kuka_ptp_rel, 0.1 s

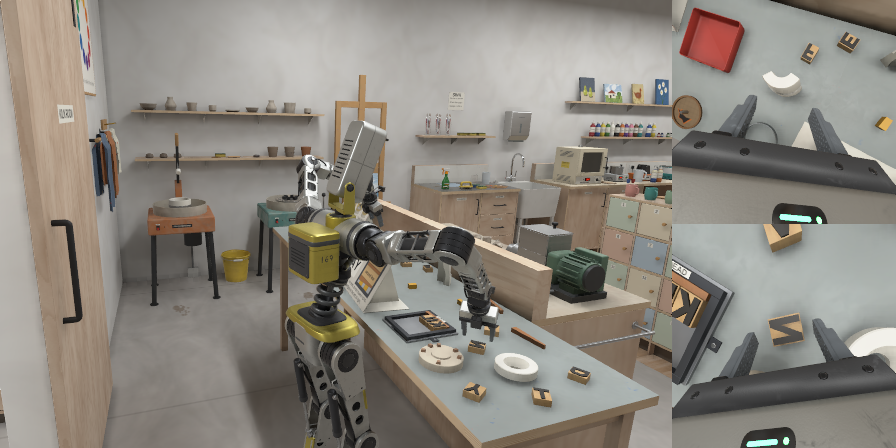R joints 16 109 -52 125 -88 26 -10, 327 -386 61, 37 22 -90, 50 -87 -1, 74. L joints -28 133 15 96 -78 47 23, 532 415 255, 48 19 -86, -5 -97 -25, 70. Torso joints 474. Base. Camera -835 -1272 745, 54 81 -23, 83 -55 2

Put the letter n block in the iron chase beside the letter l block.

R: PTP_REL {A1 -0.89, A2 -1.62, A3 -0.19, A4 -0.69, A5 -3.40, A6 -0.86, A7 2.17}
